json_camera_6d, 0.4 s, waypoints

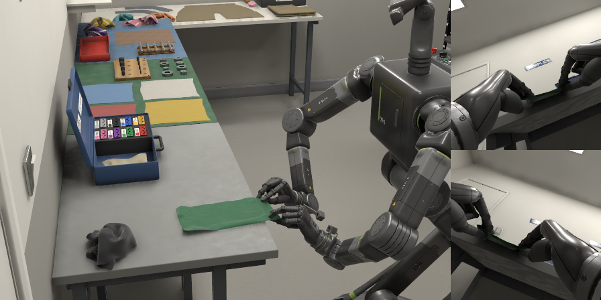R 117 151 1864, -82 27 -51, -2 -90 -44, 0, tips 14 38 125, 24 48 125, 4 49 126, -10 43 56, -22 42 51. L 145 194 1774, -98 -8 21, 2 90 44, 0, tips 14 -37 125, 26 -48 125, 4 -49 126, -10 -43 56, -22 -42 51. Base. Camera 1808, -1 -90 -44
{"right": {"position": [0.117, 0.151, 1.864], "rotation": [0.576, 0.350, -0.739, -0.020, -0.898, -0.441], "gripper": 0.000, "thumb": [0.014, 0.038, 0.125], "index": [0.024, 0.048, 0.125], "middle": [0.004, 0.049, 0.126], "ring": [-0.010, 0.043, 0.056], "little": [-0.022, 0.042, 0.051]}, "left": {"position": [0.145, 0.194, 1.774], "rotation": [0.221, -0.430, 0.875, 0.022, 0.899, 0.436], "gripper": 0.000, "thumb": [0.014, -0.037, 0.125], "index": [0.026, -0.048, 0.125], "middle": [0.004, -0.049, 0.126], "ring": [-0.010, -0.043, 0.056], "little": [-0.022, -0.042, 0.051]}, "base": [0.000, 0.000, 0.000]}

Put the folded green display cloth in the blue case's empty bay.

{"right": {"position": [0.088, 0.073, 1.819], "rotation": [0.535, 0.301, -0.790, -0.436, -0.703, -0.562], "gripper": 0.000, "thumb": [0.017, 0.062, 0.116], "index": [0.021, 0.040, 0.122], "middle": [0.005, 0.038, 0.120], "ring": [-0.010, 0.044, 0.056], "little": [-0.021, 0.042, 0.051]}, "left": {"position": [0.114, 0.114, 1.730], "rotation": [0.169, -0.492, 0.854, 0.477, 0.799, 0.366], "gripper": 0.000, "thumb": [0.017, -0.059, 0.116], "index": [0.020, -0.038, 0.120], "middle": [0.005, -0.038, 0.120], "ring": [-0.010, -0.043, 0.056], "little": [-0.021, -0.041, 0.051]}, "base": [0.000, 0.000, 0.000]}
